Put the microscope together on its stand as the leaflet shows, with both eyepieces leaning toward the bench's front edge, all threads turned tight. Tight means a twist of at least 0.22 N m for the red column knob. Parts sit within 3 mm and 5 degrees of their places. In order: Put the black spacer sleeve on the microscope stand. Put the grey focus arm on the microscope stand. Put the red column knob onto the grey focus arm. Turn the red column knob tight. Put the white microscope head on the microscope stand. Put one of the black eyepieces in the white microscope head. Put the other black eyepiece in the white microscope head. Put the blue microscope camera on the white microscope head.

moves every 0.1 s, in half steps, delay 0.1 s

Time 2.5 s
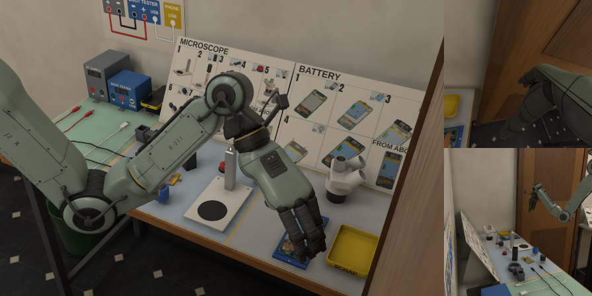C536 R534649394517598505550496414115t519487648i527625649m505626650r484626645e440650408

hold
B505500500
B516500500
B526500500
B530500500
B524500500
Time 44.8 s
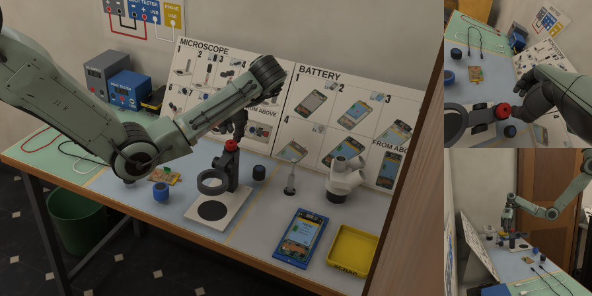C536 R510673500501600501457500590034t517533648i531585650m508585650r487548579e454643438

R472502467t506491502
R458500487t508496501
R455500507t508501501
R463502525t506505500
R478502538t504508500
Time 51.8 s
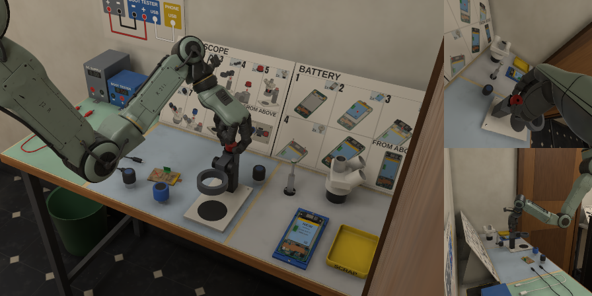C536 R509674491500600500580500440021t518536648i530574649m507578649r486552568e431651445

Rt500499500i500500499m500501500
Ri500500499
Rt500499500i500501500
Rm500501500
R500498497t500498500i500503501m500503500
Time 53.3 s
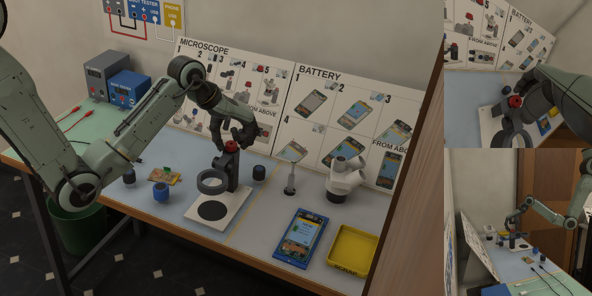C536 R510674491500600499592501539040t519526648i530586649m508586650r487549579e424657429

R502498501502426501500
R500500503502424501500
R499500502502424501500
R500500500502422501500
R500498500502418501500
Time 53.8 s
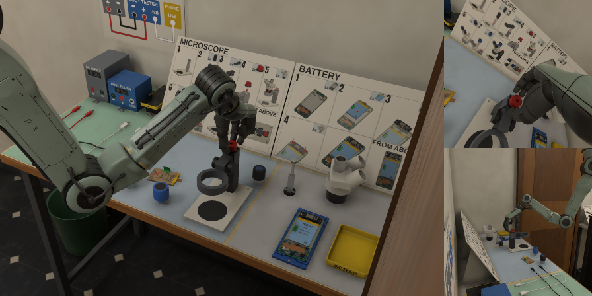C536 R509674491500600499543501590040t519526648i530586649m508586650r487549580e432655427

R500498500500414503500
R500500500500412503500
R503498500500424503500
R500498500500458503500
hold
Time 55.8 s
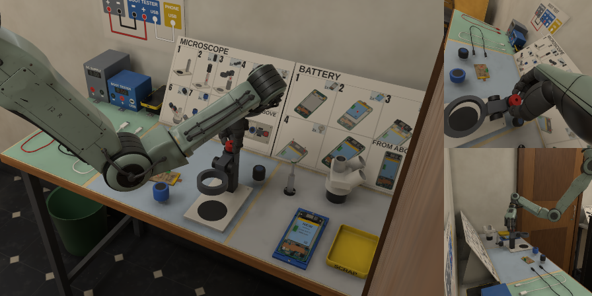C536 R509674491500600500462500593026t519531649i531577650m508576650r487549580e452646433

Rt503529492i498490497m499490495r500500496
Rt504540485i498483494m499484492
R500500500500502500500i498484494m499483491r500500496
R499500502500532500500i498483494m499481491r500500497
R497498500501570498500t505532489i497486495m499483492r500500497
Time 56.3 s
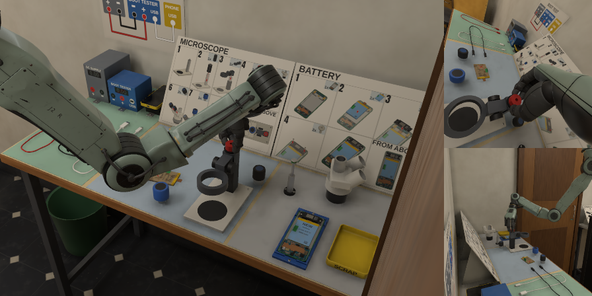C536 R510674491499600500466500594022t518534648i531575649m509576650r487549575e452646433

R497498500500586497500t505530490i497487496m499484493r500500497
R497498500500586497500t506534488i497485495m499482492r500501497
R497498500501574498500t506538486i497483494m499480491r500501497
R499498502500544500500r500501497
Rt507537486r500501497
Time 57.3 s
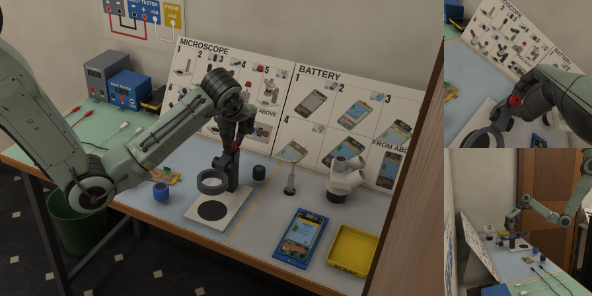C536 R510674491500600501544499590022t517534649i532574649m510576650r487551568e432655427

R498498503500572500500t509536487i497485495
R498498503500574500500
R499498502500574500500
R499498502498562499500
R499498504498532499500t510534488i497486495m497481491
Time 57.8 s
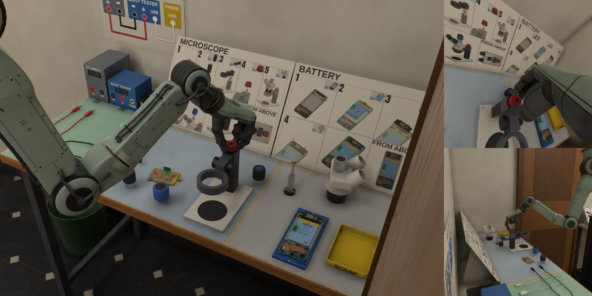C536 R509674491501600501590499543022t517534649i532574650m510576650r487551567e423657427

R499498504500510500500
hold
hold
R500498503499532502500
R500498503499562502500
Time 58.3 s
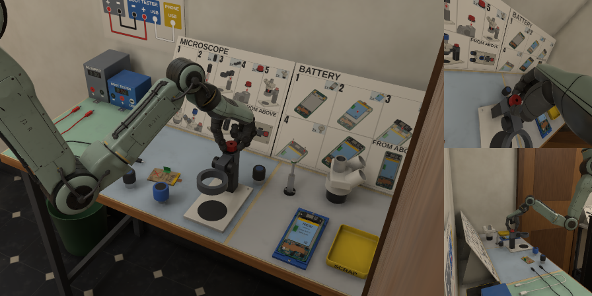C536 R509674491501600501595499532022t519533649i531574650m507575650r487551567e423657428

R500498503500574500500
R500498503500578500500
R500498503500582500500
R500498503500566500500
R500496500497532500500
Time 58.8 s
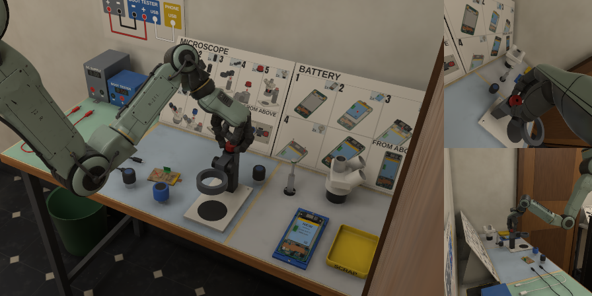C536 R509674491501600501593499463021t516534648i531573649m507576650r487551567e426654438

hold
Rt513533488i497488495
hold
R500496500t507517496i498494498m500490496
R500496500500500500500t499500500i501500500m501500500
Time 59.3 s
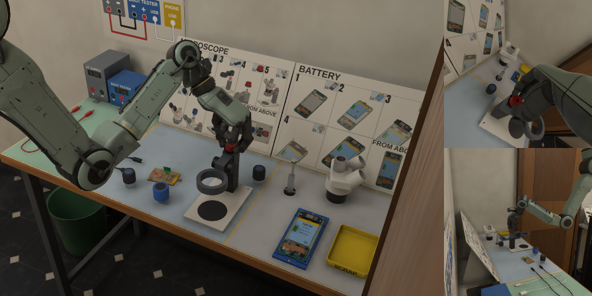C536 R509674491501600500590499456021t515534648i531573649m507576651r487551567e428653441

R499496502t500499500m500501500
Ri500501500
Rt501500500m499501500
Rt501499500i499501500m500501500
R501500498t501495500i500505500m500505500r500500501
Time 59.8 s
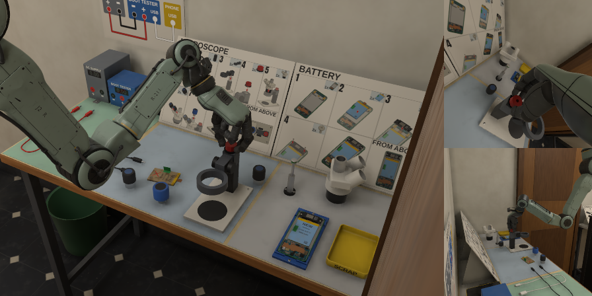C536 R509674491501600500590499456025t515532649i531575650m507578651r487551567e428653442

Rt503493500i500510500m501509499r500498506
R500502497500482503500i500510500m501507499r500499506
R500502497500446503500t503498500r500499506
R500500497500424500500i500502500r500499506
R498498499501422498500r500499506
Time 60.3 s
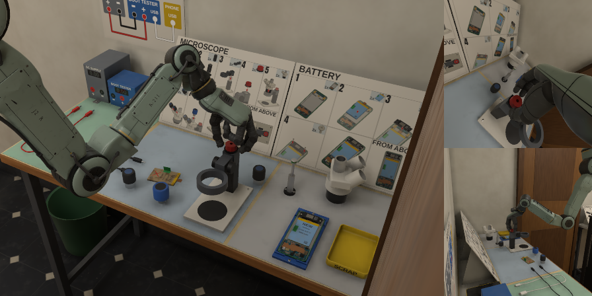C536 R509674491500600500598500482041t518526649i531586650m508586650r487550574e426654438

R500500500503424500500m500499500
R502500501502426501500t501500500
R502500501500428500500
R499500502501428498500
R497500500503428500500
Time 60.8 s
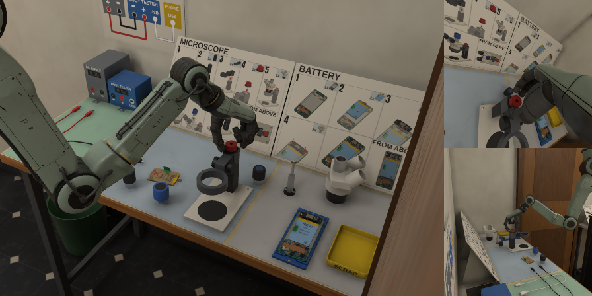C536 R509674491500600499586500551040t519526649i531586650m508585650r487549579e424657428

R498500499502426501500
R501500498502426501500
R502500501502424501500
R502500501499420502500
R500500500499418502500
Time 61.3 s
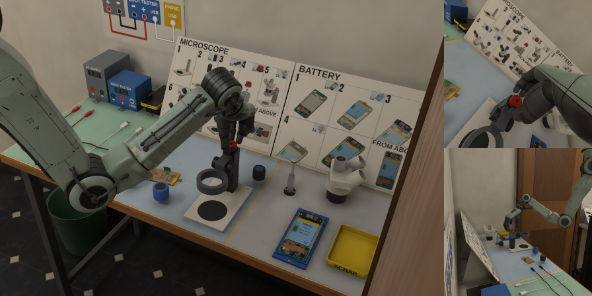C536 R509674491501600500530500595040t519526649i531586650m508585650r487549579e433655427

R500500500500414503500
R500500500500412503500
R500498500500436503500
hold
hold
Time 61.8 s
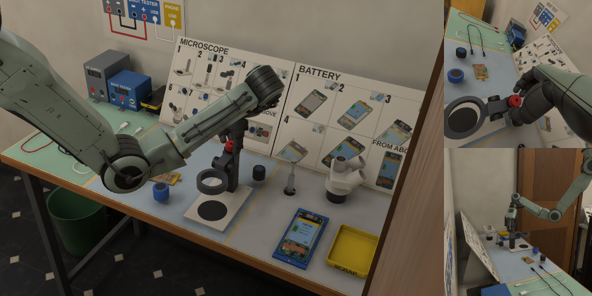C536 R509674491500600500463500593040t519526649i531586650m508585650r487549579e450646433

R497498500500500500500
hold
Rm500499500
Rt500504500i500497500m500496500
Rt500507500i500493500m500492500
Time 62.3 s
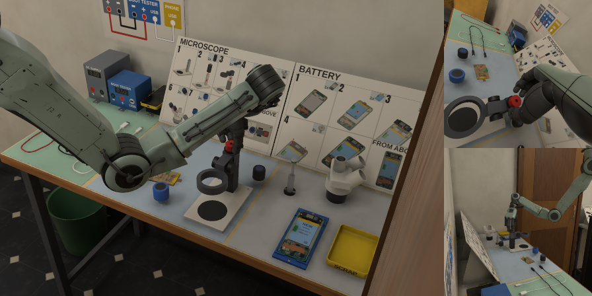C536 R509674491500600500462500593040t519526649i531586650m508585650r487549579e451646433

Rt500510500i500490500m500490500
Rt500511500i500489500m500495500
Rt500498500i500496500m500495500
Rt500502499m500498499
R499502502t502516496i498494498m500491497r500500498
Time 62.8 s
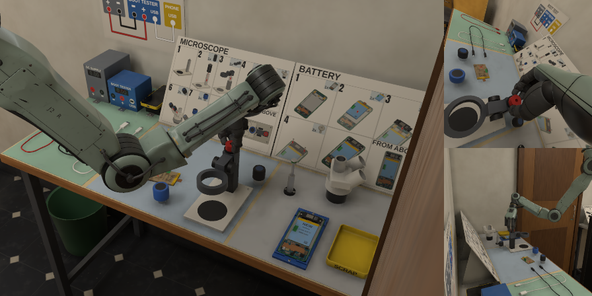C536 R509674491500600500462500593025t519532649i531576650m508576650r487549579e451646433

Rt503530491i498488496m500488494r500500496
Rt504536487i497485495m499484493
Rt504537486i498485495m499483492r500500497
R499502502500528500500t504537485i497484494m499481491r500500497
R500504503497566500500t504536486r500500497
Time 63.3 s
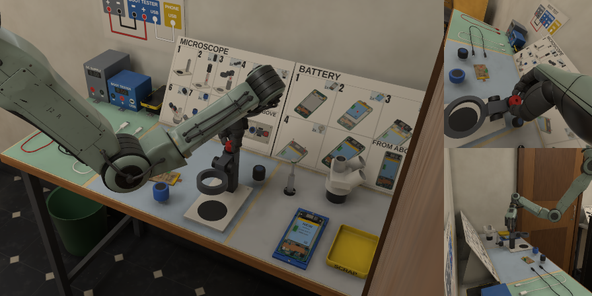C536 R509674491500600501465499594022t519534649i531574649m508576650r487549575e451646433

R502504501497586500500i497487495m499482492r500501497
R504504501498588499500t510537486i498487495m498480491r500501497
R506504502498578499500t515536487r500501497
R506502502500548497500t518534488i498489496r500501497
R502500501500518497500t519532488m499482491r500501497
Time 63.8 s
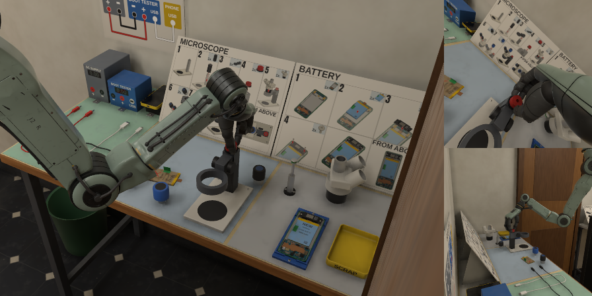C536 R509674491499600501535500594018t509536647i532572649m508576650r487550570e435654427

R502500501t520530489i497490496m499483492
Rt521529490r500501499
R502500501498508499500m498483492
R502500501497534500500t522529490i497490497
R502500501499560502500
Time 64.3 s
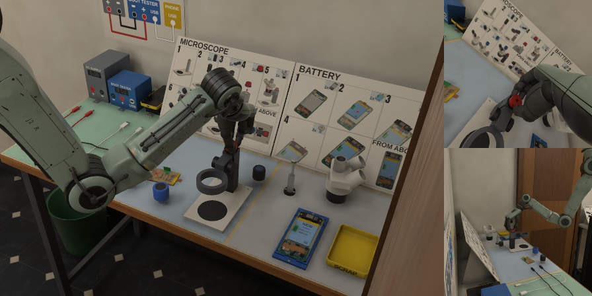C536 R509674491500600500543500590019t510536647i532573649m509576650r487552568e433655427

R499500502498574499500t522530489i496488496
R496500502500576497500
R498500503500576497500t524530489
R499500502498568499500
R499500502498540499500
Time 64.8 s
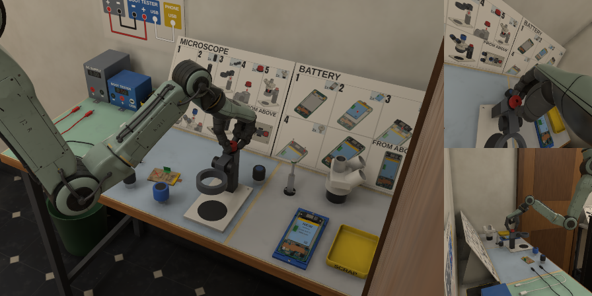C536 R510674491501600500589499546017t507537646i531573649m508575650r487552568e424657427

R495500507500514500500t513525492i498488496m500491496
Rm500496499
R494498515t510522493m500500501
R492498514499510502500t511520494i498488496
R493500513500538503500t511519494i498490496m500499499
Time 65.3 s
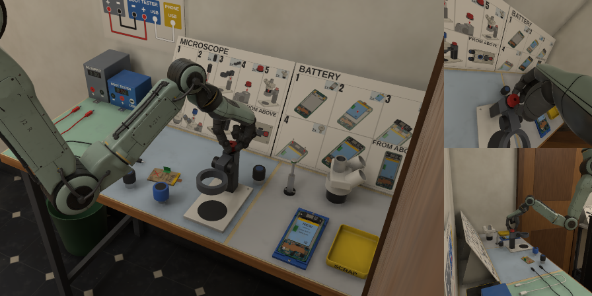C536 R510674490501600500594499534011t510540646i531575650m507566646r487552568e423657428

R495500514500556500500t512521495i498486497m500495499
R496498512500538500500t513519495i498487497m500495499
Rt515519496
R495500511500502500500t515515497i497490497m500495499
Rt515510499i498493498m500498500
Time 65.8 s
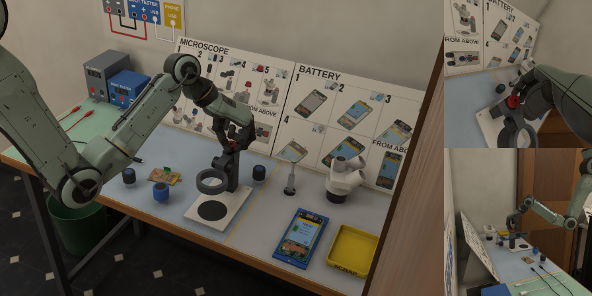C536 R510674490501600500600499506008t505542646i532573650m507567647r487552568e424656432

Rt515506500i498494498m501500500
R496500512499508502500t515502501i498496499m501502501
R496502509499536502500t515500502i498497499
R496502509500556500500t515499502i499497499m500502501r500499502
R496500512500540500500t515498502i499497499r500498504
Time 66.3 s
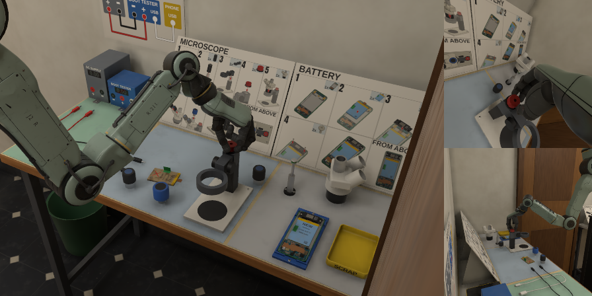C536 R510674489501600500599499488012t505541646i531575651m508569649r487552568e424656433

Rt511501501i500497499m500502501r500498505
Rt510504500m500499500
Rt509509499i499495499r500500501
Rt506508499i499496499r500500499
R498500506t502502500i500499500m500499500r500500499
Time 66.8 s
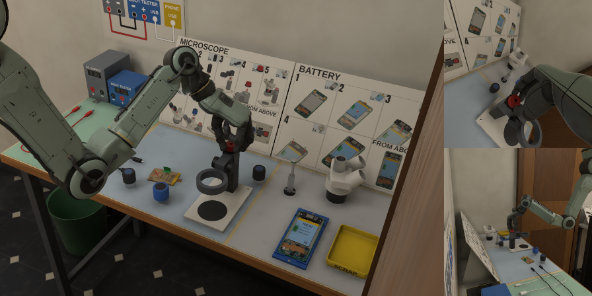C536 R510674490501600499597499477017t509537648i531575651m508570649r487550573e426655437

R500500503500500500500t500499500i500501500m500501500
R500500503
Rt501498500i500501500m500502500
Ri500502500m500502500
Rt501496500i500504500m500504500
R499500504t505493500i500506499m500510500r500499503
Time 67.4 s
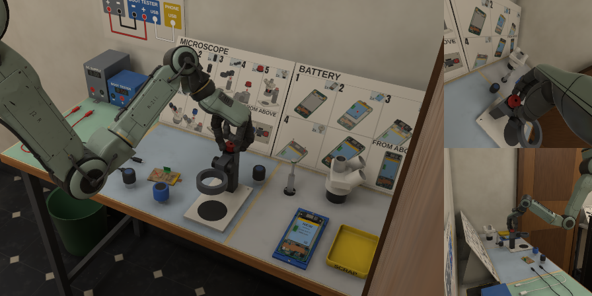C536 R509674490501600499597499477021t508535648i531577651m508572649r487550572e426655437

R500502507502492501500t510489500i500507499m500514500r500499505
R499502504500464503500t509493501m500510501r500499506
R500500500499434502500t506498501i499503500r500500505
R500498497500424500500
R500500497503426500500
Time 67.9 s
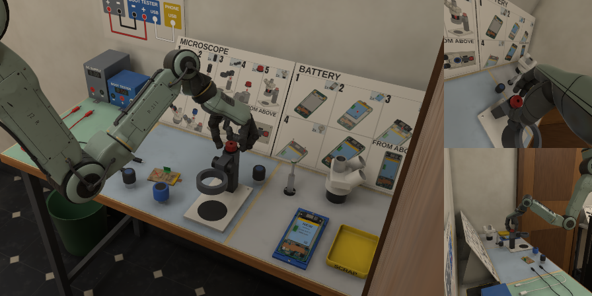C536 R509675491500600499600500504042t518525648i531585650m508586650r487548578e424656433

R500500500503426500500t501501500
R502500501502426501500
R500500500502428501500
R500500500502428501500
R500498500501446498500
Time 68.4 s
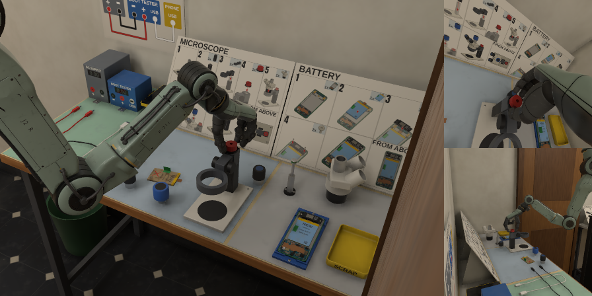C536 R509674491500600499573501568040t519526649i530586650m508586650r487549579e426657427

R501498498501476498500
hold
hold
hold
hold
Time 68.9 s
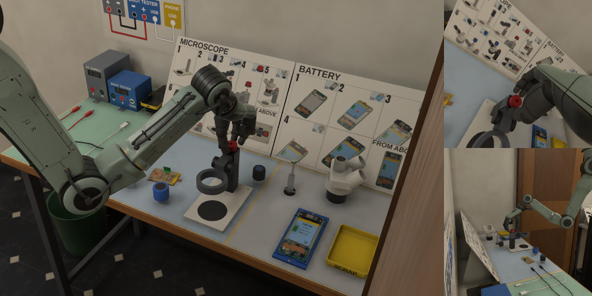C536 R509674491501600500555500584040t519527649i530586650m508586650r487549579e429656427

Rt501502500i500498500m500497500
Rt501505500i500494500m500494500
Rt500509500i500491500m500491500
Rt500511500i500489500m500490500
Rt500498500i500494500m500494500
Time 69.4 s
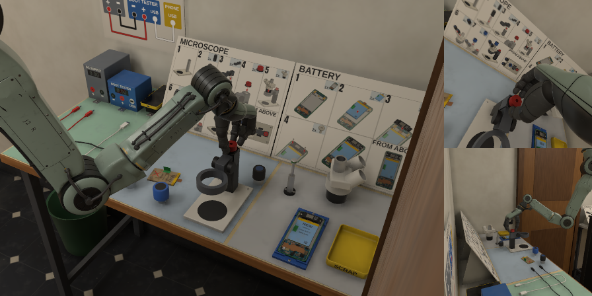C536 R509674491501600500555500584031t520530649i530580650m508580650r487549579e429656427

Rt500501500m500498500
Rt501516496i499494498m500494497r500500499
Rt503531490i498488495m499488494r500500496
R500500500500506500500t504540485i498484494m499484492
R500500500502528501500i498484494r500500496
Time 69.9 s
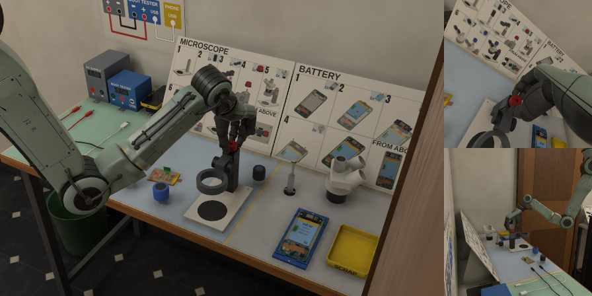C536 R509674491501600500555500584023t519532649i530574650m508575650r487549578e429656427

R502498501500552503500i498483494m499481491r500500497
R502498501499562502500t507538485r500500497
R503498500498556499500r500501497
R504498498498532499500t512537486i497487495r500501497
Rt515536487i497489496r500501497
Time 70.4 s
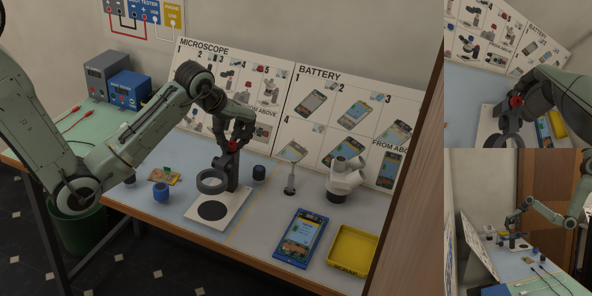C536 R509674492500600501584500554020t511534648i532570649m507576650r487549572e424657427

Rt517534488i497490496m500481491r500501497
R503498495500502500500t517533489i497491497m500481492
Rt517531489m500482492r500501498
Rt517530490i497491497r500501499
R504498498499508502500t517528491i497491497m499483493
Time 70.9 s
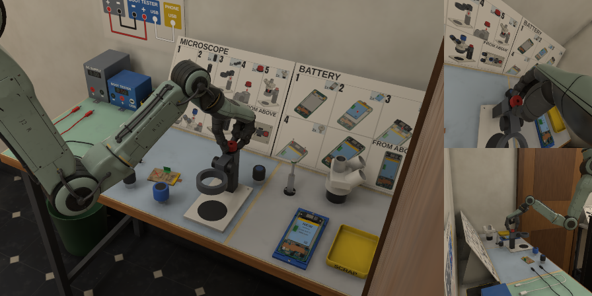C536 R509674491500600501586499550020t512534648i532571649m509577650r487551568e423657427

R504498498499536502500t516527491
R502498497499562502500t516527492i497492497
R503500495497564500500t516526492m498483492
R505500493497538500500i498494497
Rt520526492m497481491
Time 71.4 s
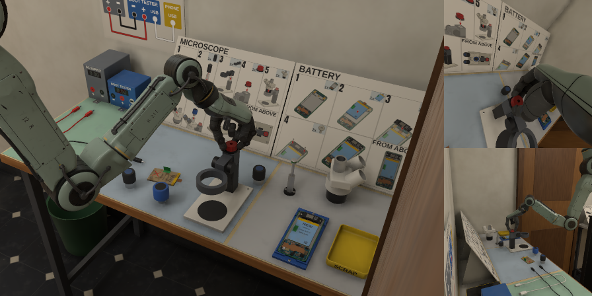C536 R509674492500600501598500518021t512534648i531570649m510579651r487551568e423657430

R505498489499506502500t508524492i498494498m498479491
R504498488t504528489i498492497m498477489
Rt493526489i498490496m500481492
Rt494518492i498493497m500487494
Rt493509498i500505502m500491497r500499502
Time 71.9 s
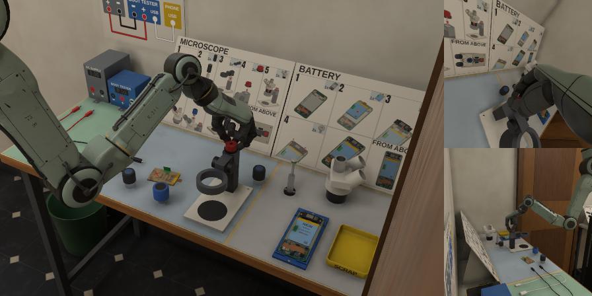C536 R510675493500600501599500512004t533547645i530566648m507576650r487551568e423656431

Rt491489504i500526506m500505500r500492517
Rt489460506i499545504m499524502r498509558
Rt489450504i499542501m499541501r496554575
Rt491456500i497529497m498543499r497576558
Rt495473496i498515497m498528497r499563522
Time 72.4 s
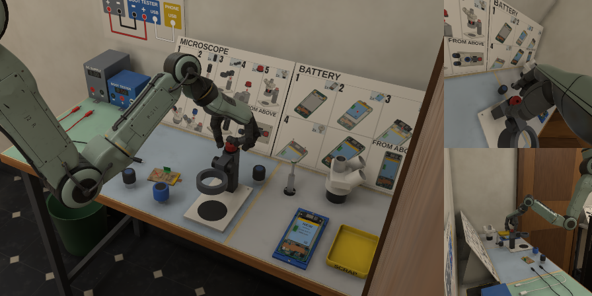C536 R510674491500600500599500511067t524516652i530607653m507598653r485556624e424656431

R498500503t497486497i498508498
Rt498492498i499506499r500514498
Ri500504499
Ri500503499r500506499
R501500498
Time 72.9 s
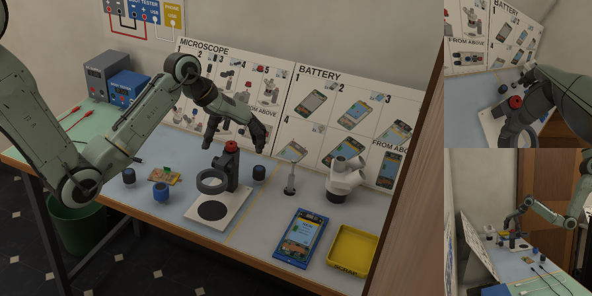C536 R509674491500600500599500511115t520488648i527624649m505626650r484625646e424656431

hold
hold
hold
hold
hold
hold
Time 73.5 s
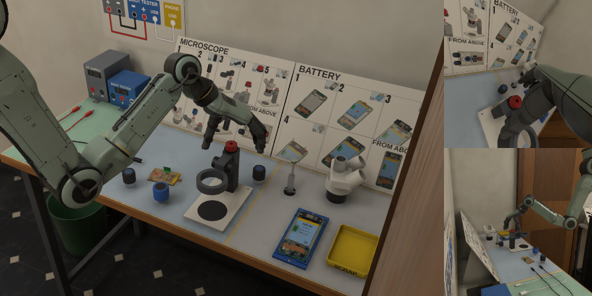C536 R509674491500600500599500511115t520487648i527625649m505626650r484626646e424656431

hold
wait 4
R500498500500494500500
R500496500500470500500
R500494500500452500500
R500482497500464500500
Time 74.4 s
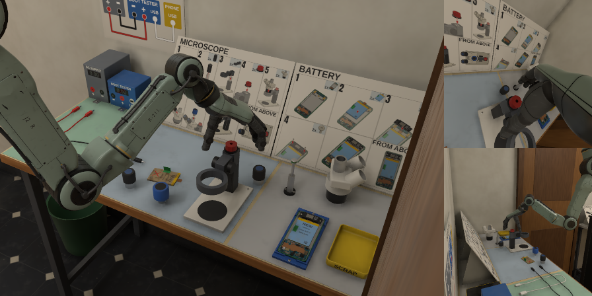C536 R509674491500600500596500527115t520487648i527625649m505626650r484626646e424657430

R501466498
R509456501502496501500
R522454501500496500500
R543452499500488500500
R564452497500478500500
